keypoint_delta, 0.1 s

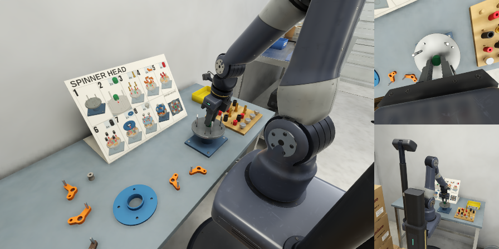R 99 403 572, -14 98 14, 66 -1 75, 23. Base. Camera 1314, 2 60 80, 100 -3 0

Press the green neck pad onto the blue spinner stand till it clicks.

R499500500516500517486501483 B500500500
